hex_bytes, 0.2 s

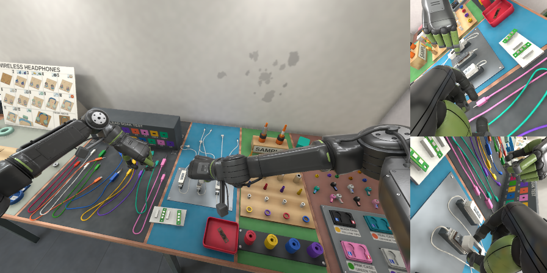R -10 524 370, 9 87 49, -98 -1 20, 4, tips 15 33 123, 18 60 125, 7 45 62, -10 42 56, -22 41 51. L -225 509 386, 3 100 1, -98 3 19, 15, tips 18 -26 107, 18 -68 108, 7 -44 74, -10 -41 66, -21 -39 59. Base. Camera 585, 0 67 74, 100 0 0

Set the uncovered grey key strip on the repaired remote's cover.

75363D7C882B80084AFFF7FF7AB82D7F084F8308008008008008008008008008007C466482A800800800D72800800800800800800800800800800800800800800800800800800
